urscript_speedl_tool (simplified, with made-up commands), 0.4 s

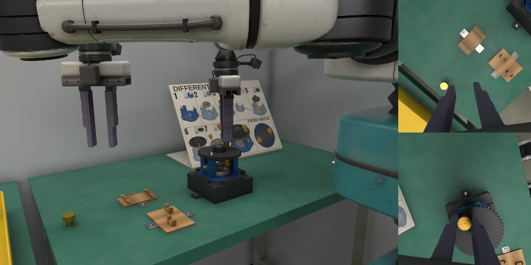R 73 206 838, 2 100 0, 12 0 -99, 25. L -209 168 652, 0 100 0, 100 0 -8, 34. Base. Camera 351, 0 23 97, 100 1 0

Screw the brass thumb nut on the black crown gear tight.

right: speedl(in_tool([0.000, 0.000, 0.000, -0.01, -0.01, 2.05]), a=5)
right: rq_move(210)
left: speedl(in_tool([0.000, 0.000, 0.000, 0.00, 0.00, 0.00]), a=5)
left: rq_move(187)
set_base([0.000, 0.000, 0.000])
